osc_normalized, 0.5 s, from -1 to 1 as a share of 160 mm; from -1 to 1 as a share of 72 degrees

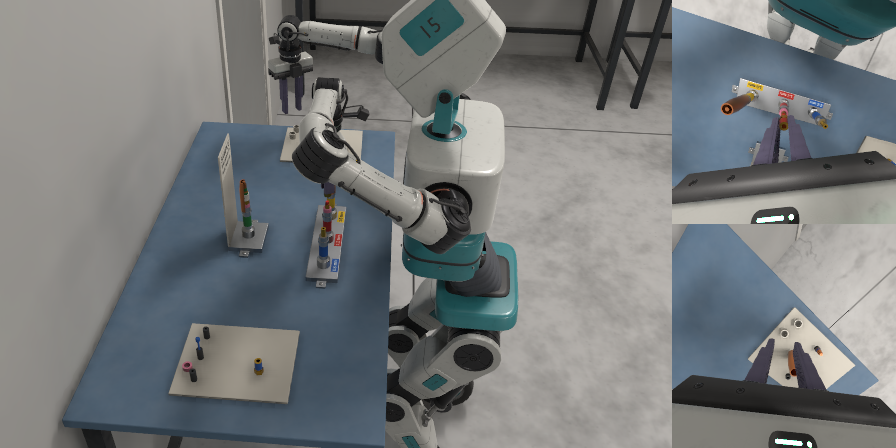R 546 -486 960, 0 0 -100, -76 -65 0, 35. L 337 5 1028, 0 0 -100, -50 87 0, 15. Base. Camera 78 1370 2008, 13 -77 -62, -98 -18 1

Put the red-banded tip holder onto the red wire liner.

[0.000, 0.000, 0.000, 0.000, 0.000, 0.000, 0.45, -0.002, -0.002, -0.049, 0.000, 0.000, 0.003, 1.00, 0.000, 0.000, 0.000]
